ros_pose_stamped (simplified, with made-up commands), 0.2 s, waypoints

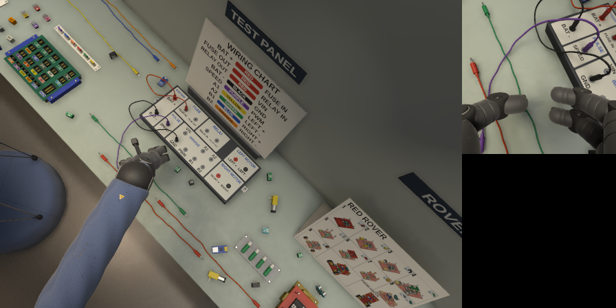R 694 -390 107, 17 41 -90, 96 -25 7, 28, tips 0 -26 159, 15 24 160, -15 25 160. Base. Camera 618 -747 1277, 28 17 -94, 83 -53 15
pose: {position: {x: 0.6937, y: -0.3899, z: 0.1069}, orientation: {x: -0.766, y: -0.601, z: -0.200, w: 0.109}}
gripper: {position: 0.0279}
thumb: {thumb_x: 0.0000, thumb_y: -0.0259, thumb_z: 0.1588}
index: {index_x: 0.0152, index_y: 0.0244, index_z: 0.1601}
middle: {middle_x: -0.0152, middle_y: 0.0247, middle_z: 0.1600}
base: {forward: 0.0000, left: 0.0000, turn_left: 0.000}

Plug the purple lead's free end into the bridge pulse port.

pose: {position: {x: 0.6351, y: -0.4185, z: 0.0815}, orientation: {x: -0.771, y: -0.627, z: -0.098, w: 0.055}}
gripper: {position: 0.0278}
thumb: {thumb_x: 0.0000, thumb_y: -0.0258, thumb_z: 0.1588}
index: {index_x: 0.0152, index_y: 0.0243, index_z: 0.1600}
middle: {middle_x: -0.0152, middle_y: 0.0238, middle_z: 0.1600}
base: {forward: 0.0000, left: -0.0001, turn_left: 0.000}
